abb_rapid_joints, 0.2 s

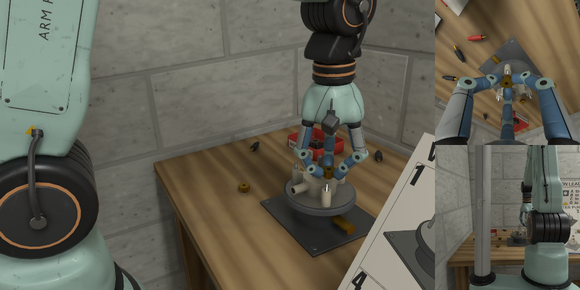R joints -10 6 117 -2 49 -108, 379 70 133, 0 0 -100, -49 87 0, 19, tips 0 -19 145, 15 8 144, -15 9 144. Torso joints 264. Base. Camera 119 -375 421, 16 89 -42, 97 -21 -9
MoveAbsJ [-10.4,5.7,116.8,-2.0,49.2,-107.8], vmax, fine, tool0;
g_MoveTo 19.1;
Set_thumb [0.0,-19.0,145.0];
Set_index [14.6,8.1,144.4];
Set_middle [-14.5,8.7,144.5];
Set_torso [263.5];
Set_base [0.0,0.0,0.0];

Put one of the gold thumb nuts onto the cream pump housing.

MoveAbsJ [-10.5,5.8,117.2,-2.0,48.7,-107.7], vmax, fine, tool0;
g_MoveTo 4.4;
Set_thumb [0.0,-1.2,135.9];
Set_index [-7.3,-4.0,130.4];
Set_middle [8.2,-3.8,129.5];
Set_base [-0.2,-0.1,0.0];
